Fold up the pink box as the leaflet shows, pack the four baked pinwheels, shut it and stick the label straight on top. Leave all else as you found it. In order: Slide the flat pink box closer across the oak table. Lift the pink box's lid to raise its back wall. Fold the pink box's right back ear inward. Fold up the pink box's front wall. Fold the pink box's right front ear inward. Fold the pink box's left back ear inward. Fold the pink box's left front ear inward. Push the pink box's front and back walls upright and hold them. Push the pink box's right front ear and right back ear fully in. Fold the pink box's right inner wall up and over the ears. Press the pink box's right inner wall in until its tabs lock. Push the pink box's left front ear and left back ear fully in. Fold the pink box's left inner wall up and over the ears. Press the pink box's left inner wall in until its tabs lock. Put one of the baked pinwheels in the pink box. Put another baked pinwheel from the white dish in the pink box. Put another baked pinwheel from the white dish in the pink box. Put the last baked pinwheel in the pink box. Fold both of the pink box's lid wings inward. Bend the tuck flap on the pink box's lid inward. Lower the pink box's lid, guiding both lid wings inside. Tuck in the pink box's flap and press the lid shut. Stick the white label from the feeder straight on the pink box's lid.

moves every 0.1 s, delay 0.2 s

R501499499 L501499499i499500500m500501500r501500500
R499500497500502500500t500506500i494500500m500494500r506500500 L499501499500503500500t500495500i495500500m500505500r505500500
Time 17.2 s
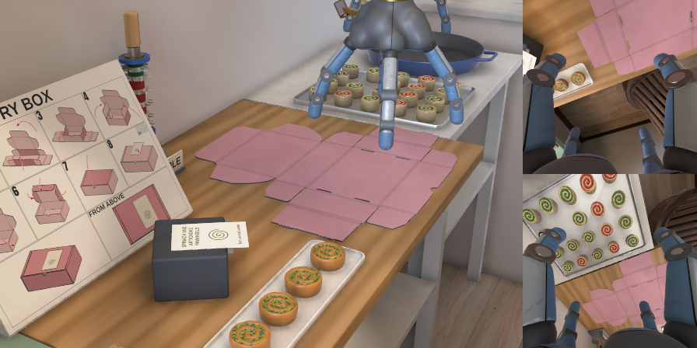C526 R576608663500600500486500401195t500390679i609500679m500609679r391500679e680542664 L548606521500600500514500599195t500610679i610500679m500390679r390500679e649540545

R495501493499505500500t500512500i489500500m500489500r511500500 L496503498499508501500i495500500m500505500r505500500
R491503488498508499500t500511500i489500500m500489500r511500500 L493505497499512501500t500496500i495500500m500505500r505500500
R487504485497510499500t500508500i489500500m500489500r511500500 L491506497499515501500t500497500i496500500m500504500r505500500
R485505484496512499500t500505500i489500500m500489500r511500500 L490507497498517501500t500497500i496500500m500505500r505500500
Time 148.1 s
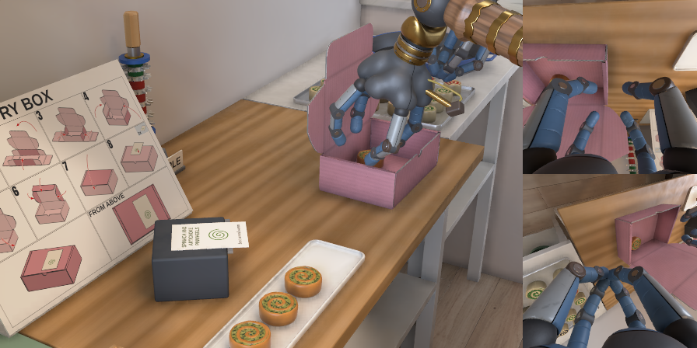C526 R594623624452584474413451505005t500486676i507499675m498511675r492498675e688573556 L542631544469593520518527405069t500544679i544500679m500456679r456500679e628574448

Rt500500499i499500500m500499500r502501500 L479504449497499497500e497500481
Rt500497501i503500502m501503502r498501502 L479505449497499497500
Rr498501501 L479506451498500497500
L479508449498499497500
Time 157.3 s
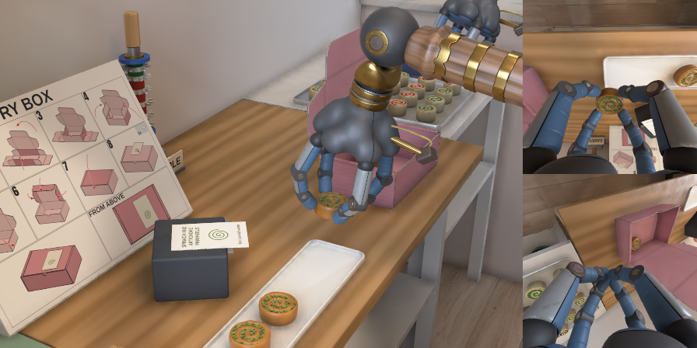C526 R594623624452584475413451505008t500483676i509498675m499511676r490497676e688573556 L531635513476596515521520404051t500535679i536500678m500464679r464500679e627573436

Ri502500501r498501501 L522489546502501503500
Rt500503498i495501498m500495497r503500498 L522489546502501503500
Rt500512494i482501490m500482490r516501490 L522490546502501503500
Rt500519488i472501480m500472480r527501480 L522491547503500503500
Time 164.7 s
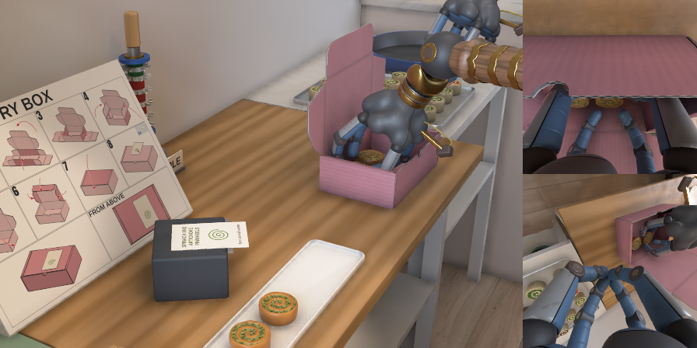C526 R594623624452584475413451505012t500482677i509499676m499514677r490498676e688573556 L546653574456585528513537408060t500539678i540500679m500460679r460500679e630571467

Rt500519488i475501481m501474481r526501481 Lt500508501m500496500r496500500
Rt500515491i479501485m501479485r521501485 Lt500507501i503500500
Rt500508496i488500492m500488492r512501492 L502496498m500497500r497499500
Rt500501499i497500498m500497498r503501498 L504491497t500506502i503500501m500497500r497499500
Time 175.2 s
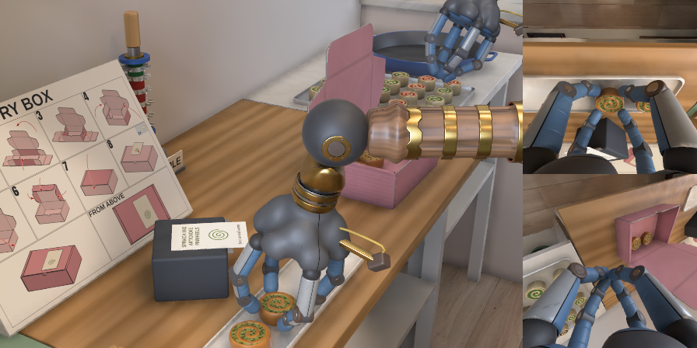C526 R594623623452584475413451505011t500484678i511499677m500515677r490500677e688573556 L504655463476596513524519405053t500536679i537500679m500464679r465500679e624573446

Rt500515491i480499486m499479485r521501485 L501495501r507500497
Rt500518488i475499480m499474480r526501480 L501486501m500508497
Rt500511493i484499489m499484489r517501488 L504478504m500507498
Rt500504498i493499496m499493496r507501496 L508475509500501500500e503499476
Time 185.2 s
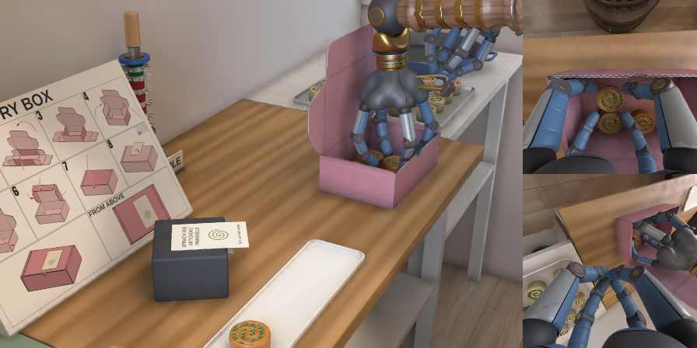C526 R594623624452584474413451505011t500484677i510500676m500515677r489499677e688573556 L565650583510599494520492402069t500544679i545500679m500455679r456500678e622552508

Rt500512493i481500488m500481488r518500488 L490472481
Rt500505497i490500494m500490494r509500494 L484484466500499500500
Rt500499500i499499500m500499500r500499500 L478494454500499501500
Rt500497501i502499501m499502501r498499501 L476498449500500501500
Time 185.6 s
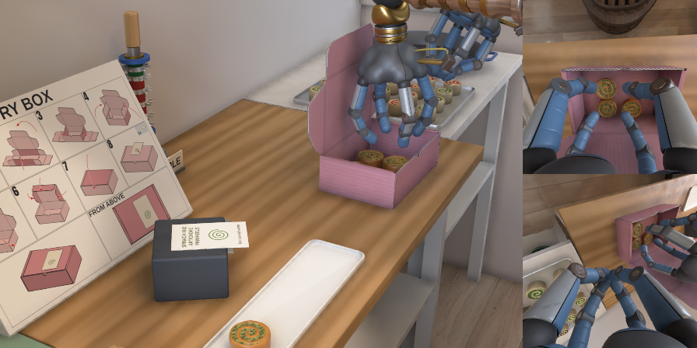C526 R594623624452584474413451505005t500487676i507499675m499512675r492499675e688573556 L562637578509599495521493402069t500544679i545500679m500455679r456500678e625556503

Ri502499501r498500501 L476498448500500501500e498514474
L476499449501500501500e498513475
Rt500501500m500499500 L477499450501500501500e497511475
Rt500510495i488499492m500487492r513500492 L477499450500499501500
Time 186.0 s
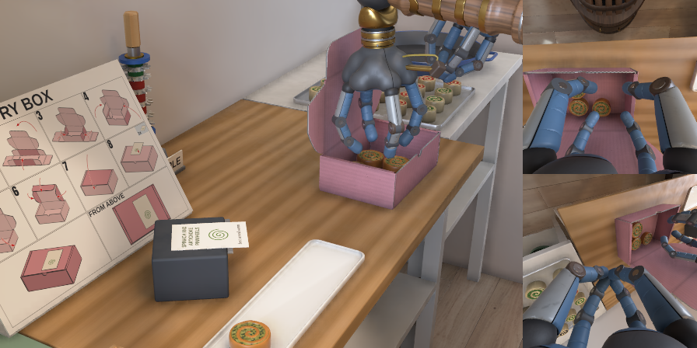C526 R594623623452584474413451505011t500483677i510499676m499514676r489499676e688573556 L550636554507600496521494402069t500544679i545500679m500455679r456500678e625563490

Rt500518489i477499483m500476483r524500483 L477499450500499502500
Ri477499484m499477484 L477500450
Rt500509495i487499492m500487492r513500492 L476500449500500501500
Rt500502499i496500498m500496498r504500498 L476500450501500501500
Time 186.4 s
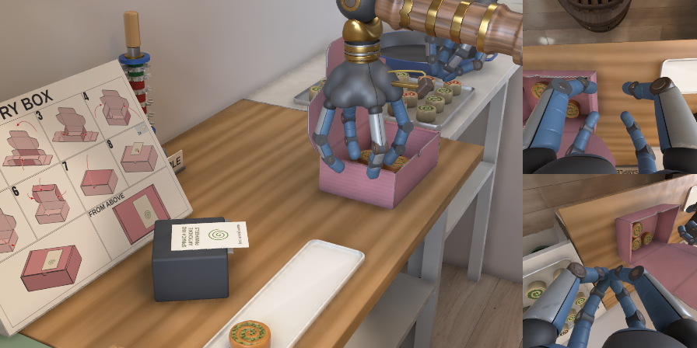C526 R594623624452584474413451505005t500487676i507499674m499511674r492498674e688573556 L540635535505600497522496403069t500544679i545500679m500455679r456500678e623568478

Rt500497501i503500502m500503502r497500502 L477500450501500502500e496504485
L477501451
L477501450500499502500
Rt500505498i494500497m500494497r506500497 L477501450500499502500
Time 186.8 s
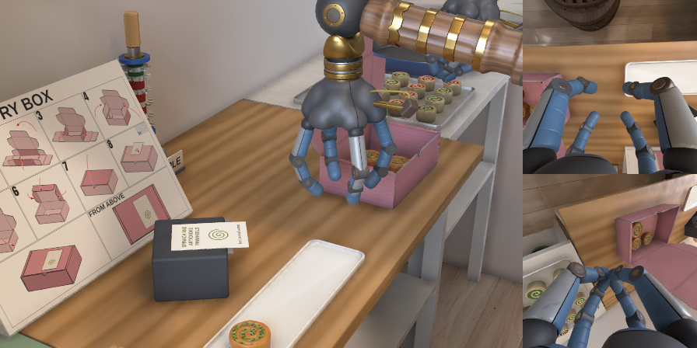C526 R594623624452584474413451505011t500483677i510499676m499514676r489498676e688573556 L528636511503600498522498402069t500544679i545500679m500455679r456500678e621570470

Rt500514492i481500488m500480488r519500488 L477502450501500502500
Rt500520487i472500479m500471479r528500479 L476503450501500502500
Rt500513492i482500487m500481487r519500487 L476503451500499502500
Rt500506496i491500494m500491494r510500494 L477503452500499502500e488497504
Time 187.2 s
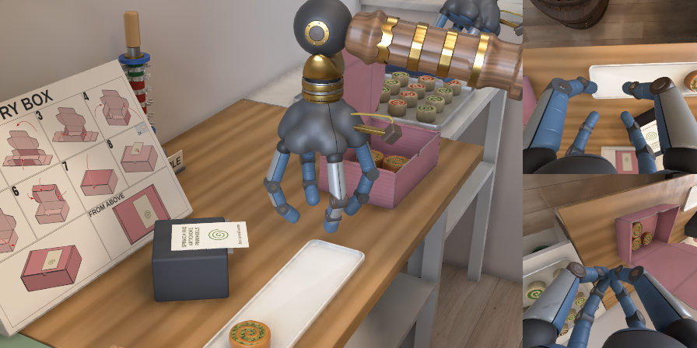C526 R594623624452584475413451505005t500486676i507499675m499511675r492498675e688573556 L519637492502600499522499403069t500544679i545500679m500455679r456500678e618570464

Rt500499500i499500500m500499500r501500500 L477503451501499502500e486497506
Rt500498501i503500501m500502501r498500501 L477504452
Ri502500501r498500501 L477505452500499502500
L476507452500499503500
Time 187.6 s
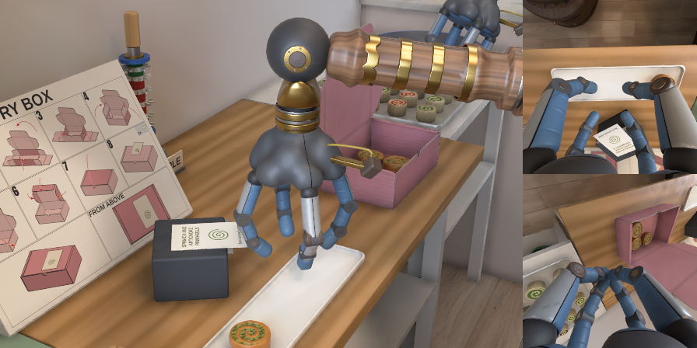C526 R594623623452584475413451505009t500484677i508498676m499512676r491498676e688573556 L508638471500600501524501403069t500544679i545500679m500455679r456500678e611569466

Rt500505497i494500496m500493496r506500496 L477508453500499503500
Rt500513492i481500488m500482488r518500488 L481507462500498502500
Rt500520487i472500479m500473479r527500479 L486505472e479492504
Rt500513493i481500488m500482488r518500488 L492502486
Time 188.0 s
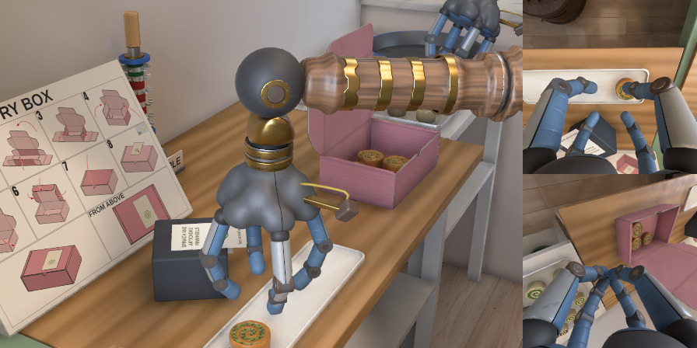C526 R594623623452584475413451505008t500484676i508499675m499512676r491498675e688573556 L498642450498600503525503403069t500544679i545500679m500455679r456500678e601566466

Rt500506497i491501495m500491495r509500495 L498500497
Rt500499500i500501500m499500500r500501500
Rt500497501i502501502m499503502r497501502
Ri502500501
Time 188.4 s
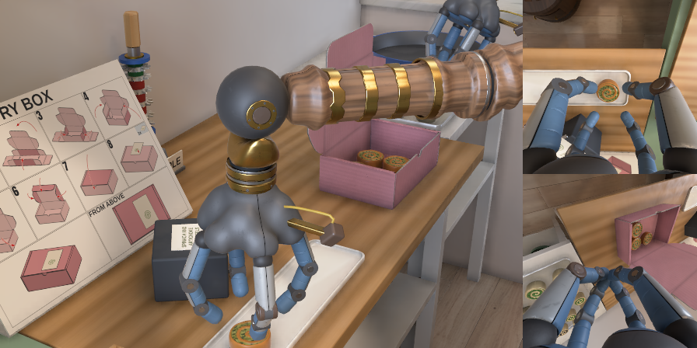C526 R594623623452584475413451505008t500485676i508499675m498512675r491498675e688573556 L495643445497600502526503403069t500544679i545500679m500455679r456500678e598565467

hold
Rt500510495i487500492m500487492r512501492 L501499501
Rt500518490i475501483m500476483r524501483
Rt500520488i473500480m500473480r526501480 L502499501
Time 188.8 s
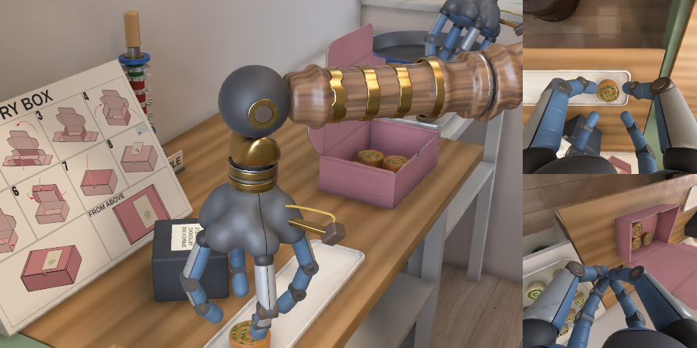C526 R594623623452584475413451505009t500484676i508499676m498513676r490498676e688573556 L495643445497600502526503403069t500544679i545500679m500455679r456500678e599565467

Rt500512493i482500488m500483488r518500488
Rt500505497i491500494m500491494r509500494
Rt500499500i499501500m501500500r500499500
Rt500497501i502501501m501502501r497499501
Ri502501501r498499501
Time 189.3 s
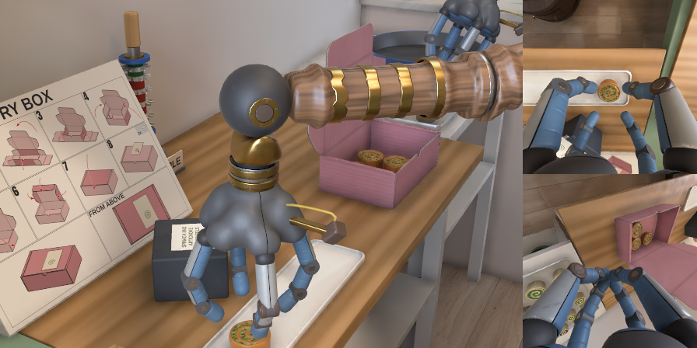C526 R594623623452584475413451505009t500485676i507500676m498513676r490498676e688573556 L495643445497600502526503403069t500544679i545500679m500455679r456500678e599565467

hold
Rt500501500r501500500
Rt500510495i487501492m500487492r515501492
Rt500518490i476501483m500476483r526501483
Rt500517490r525500483
Rt500509495i486501491m501486491r516500491
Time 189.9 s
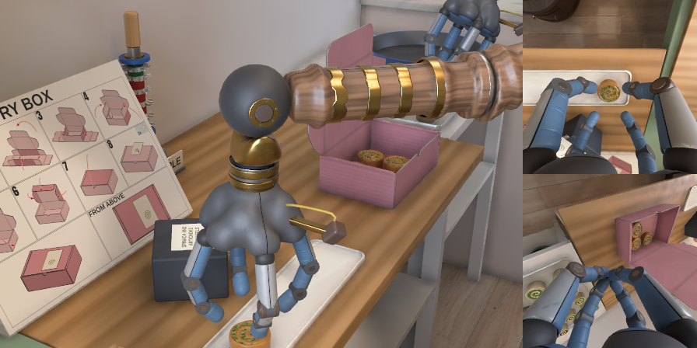C526 R594623623452584475413451505007t500486676i507500675m498513675r491499675e688573556 L495643445497600502526503403069t500544679i545500679m500455679r456500678e599565467

Rt500502498i495500497m500495497r507501497
Rt500497501i502500501m500502501r499501501
Ri502500501m500501501
hold
Rr501501500
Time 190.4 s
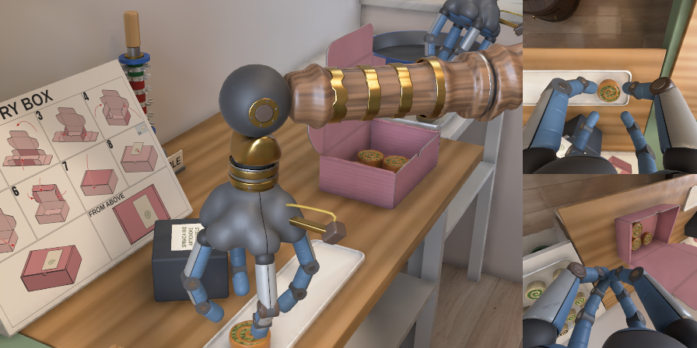C526 R594623623452584475413451505012t500484677i509501676m498515677r490499677e688573556 L495643445497600502526503403069t500544679i545500679m500455679r456500678e599565467

Rt500509495i488500492m500486492r513501492
Rt500517490i477500483m500475483r525501483
Rt500516490i477500483m500476483r524501482
Rt500509495i486500491m500486491r515501490
Rt500502498i495500497m500495497r506501496
Rt500497501i503499502m501502501r498500501
Rt500497501m501501501
hold
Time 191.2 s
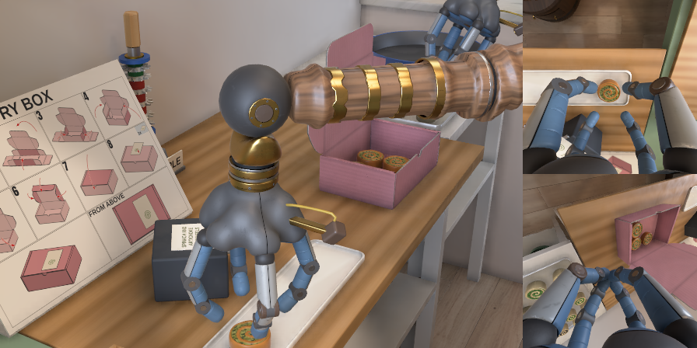C526 R594623623452584475413451505008t500486676i507500675m498513676r491499676e688573556 L495643445497600502526503403069t500544679i545500679m500455679r456500678e599565467

hold
Rt500510495i487500492m500487492r513500492
Rt500518490i475500483m500476483r524501483
Rt500520488i472500479m500473480r527501479
Rt500512493i481500487m500482488r518500487
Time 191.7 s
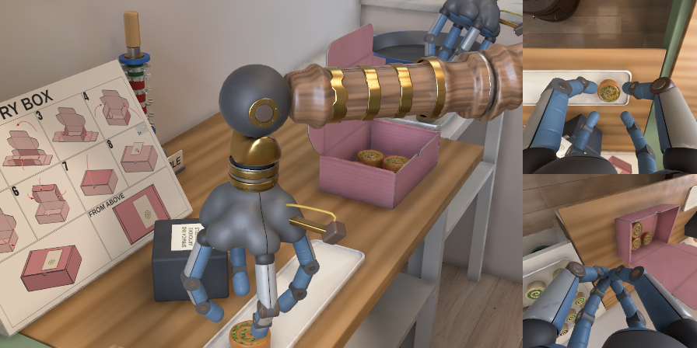C526 R594623623452584475413451505006t500487676i507500675m498512675r492499676e688573556 L495643445497600502526503403069t500544679i545500679m500455679r456500678e599565467

Rt500505497i490500494m500491495r510500494
Rt500499500i499501500m501499500r501499500
Rt500497501i502500501m501502501r498499501
Rm501501501
hold
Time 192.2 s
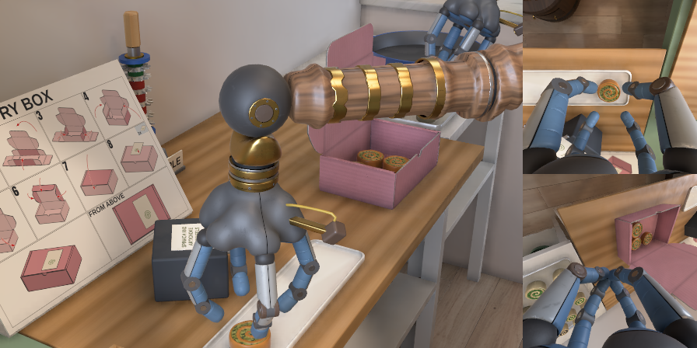C526 R594623623452584475413451505011t500484677i509500677m498515676r490499677e688573556 L495643445497600502526503403069t500544679i545500679m500455679r456500678e599565467

Rt500505497i493501496m501493496r506499496
Rt500513492i481501487m501481487r518499487
Rt500520487i472501479m501472479r527499479
Rt500512493i482501488m501482488r518499488
Rt500505497i491501494m501491495r509499495
Rt500499500i499500500m501500500r501500500
Rt500497502i502500502m500502502r498500502
Rt500498501i502500501
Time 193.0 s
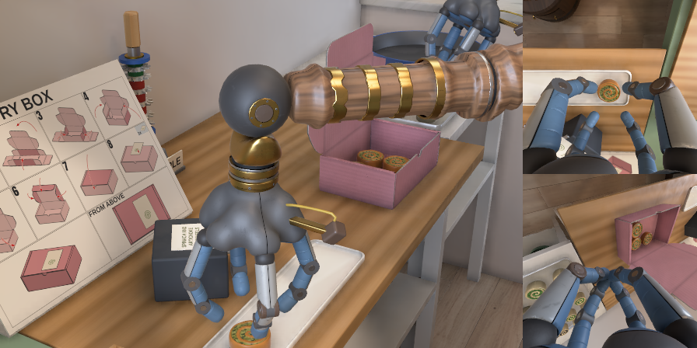C526 R594623623452584475413451505008t500485676i507500676m498513675r491498676e688573556 L495643445497600502526503403069t500544679i545500679m500455679r456500678e599565467

hold
Rt500505497i494500496m501493496r507500496
Rt500514492i481500487m501479487r520501487
Rt500520488i472500479m501471479r529500479
Rt500513493i481500487m501480487r520501487
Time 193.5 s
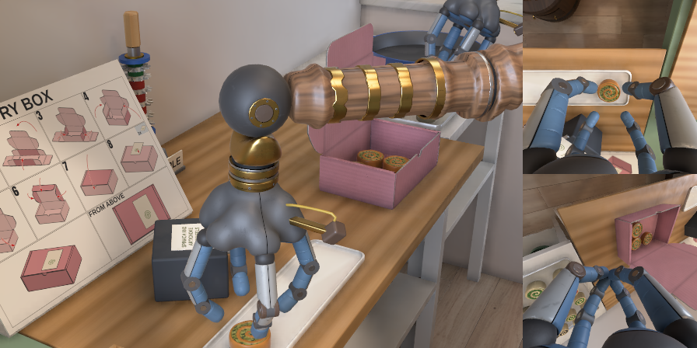C526 R594623623452584475413451505005t500487676i507500675m498511675r492498675e688573556 L495643445497600502526503403069t500544679i545500679m500455679r456500678e599565467

Rt500506497i490500494m500490494r511501494
Rt500499500i499500499m500499499r502501499
Rt500498501i502499501m500501501r499501501
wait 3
Rt500509494i487500492m500486491r513501491
Rt500517489i476499483m500475482r524501482 L501501500
Rt500517489i475499482m500475481r525501481 L501509501
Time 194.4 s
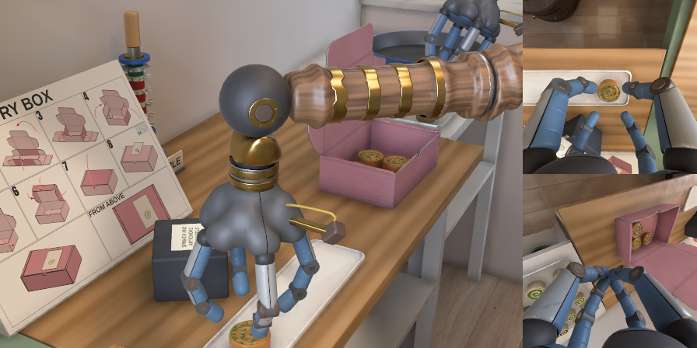C526 R594623623452584475413451505007t500486676i507499675m498512676r491499676e688573556 L495643445497600502526503403069t500544679i545500679m500455679r456500678e599565467

Rt500510494i485500489m500484489r516501489 L501518503
Rt500503498i493500496m500493496r507501496 L501521503
Rt500497501i502500501m500502501r499500501 L500518502
Ri502500501m501502501r498500501 L500515501
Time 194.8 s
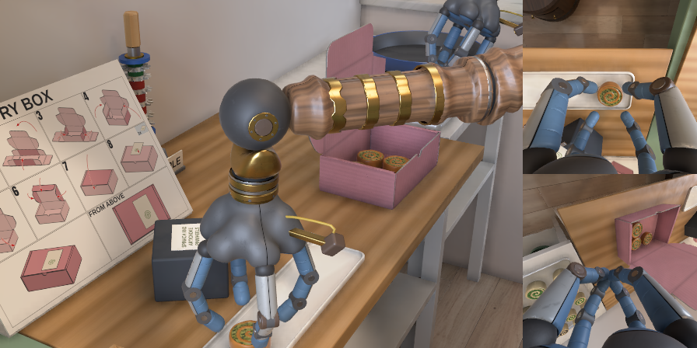C526 R594623623452584475413451505008t500485676i507499675m498512675r491499676e688573556 L495651446497600502526503403069t500544679i545500679m500455679r456500678e598565466

L501513500
Rt500503499i497501498m500496498r504500498 L502507500
Rt500512494i484501490m500484490r516500490
Rt500519488i474501481m500473481r526501480 L501499499
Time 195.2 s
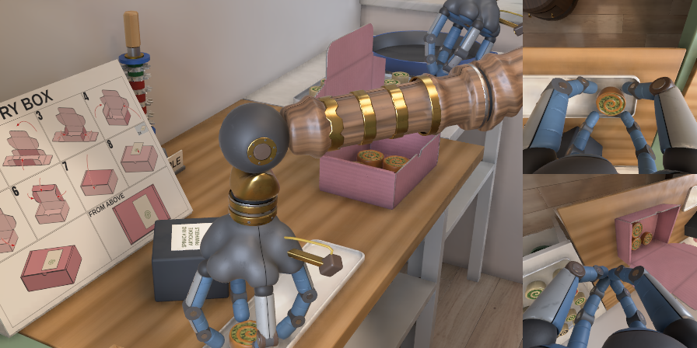C526 R594623623452584475413451505010t500484676i508500676m499514676r491498676e688573556 L495656447497600502526503403069t500544679i545500679m500455679r456500678e597565466

Rt500514491i480501486m500480486r520501485
Rt500507496i489500493m500489493r511501493
Rt500501500i498500499m501498499r502500499
Rt500497502i503499502m501502502r498500502
Rr498500501
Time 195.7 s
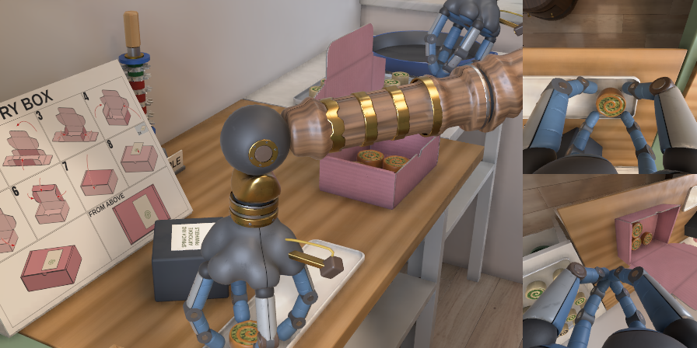C526 R594623623452584475413451505007t500486676i507500675m498513675r491499676e688573556 L495656447497600502526503403069t500544679i545500679m500455679r456500678e597565466

Rt500499500
Rt500504498i495500497m500494497r505500497
Rt500513492i482500488m500481488r518500488
Rt500520487i473500479m500471479r528500479
Rt500513492i481500486m500480486r520500486
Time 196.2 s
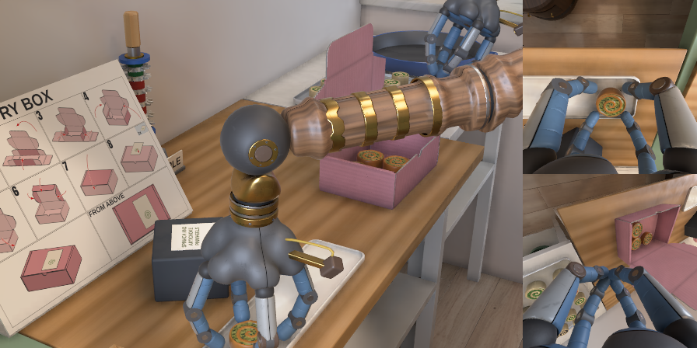C526 R594623623452584475413451505005t500486676i507499675m499511675r492498675e688573556 L495656447497600502526503403069t500544679i545500679m500455679r456500678e598565466

Rt500506496i490500493m500489493r511500493
Rt500500499i499500499m500498499r502500499
Rt500497501i502499501m500502501r498500501
Ri502499501
hold
Rt500504498i495500497m499495497r505500497
Rt500513493i483500489m499483489r517500489
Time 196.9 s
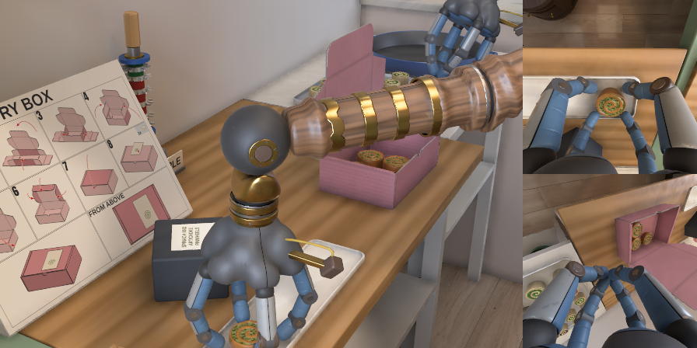C526 R594623623452584475413451505011t500483677i509498676m499513676r490498676e688573556 L495656447497600502526503403069t500544679i545500679m500455679r456500678e598565466

Rt500520488i473500480m499473480r527500480
Rt500513492i481499487m500481487r519500487
Rt500506496i490500494m500490494r511500494
Rt500499500i499500500m500499500r502500500
Rt500497501i503500502m500503502r498499502
hold
Rr499500500 Lt500498500i498500500m500502500r501500500
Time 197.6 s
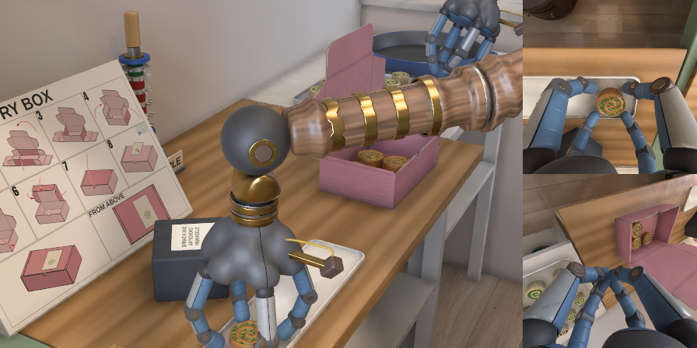C526 R594623623452584475413451505009t500484677i508499676m499513676r491498676e688573556 L495656447497600502526503403069t500544679i545500679m500455679r456500678e598565466

Rt500504498i496501498m501495497r504500497 Lt500495500i495500500m500505500r504500500
Rt500512493i483501489m501481489r516500489 Lt500495500
Rt500519488i473501480m501471480r526499480 Lt500495500i495500500m500505500r504500500
Rt500514492i479501486m500478486r520500486 Lt500495500i495500500m500505500r504500500
